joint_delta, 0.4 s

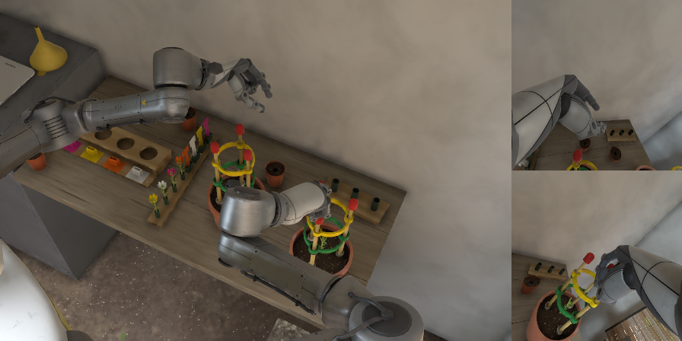R joints 78 52 -94 127 23 -99 116, 637 -189 1050, 32 -14 -94, 89 -29 35, 0, tips 25 66 95, 24 61 109, 6 44 68, -10 42 61. L joints 48 35 -34 111 30 -75 98, 737 55 1147, 27 -64 -72, -92 -39 0, 15, tips 15 -29 134, 17 -73 135, 7 -47 80, -11 -44 71. Torso joints 781. Base. Camera 92 -529 2041, 44 41 -80, 69 -73 0

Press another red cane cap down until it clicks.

R519511508520524499514500t499500508i499489469m500499503r500496505 L497503502508500498502499t500500499i500500500m500500500r500500499 B500500500
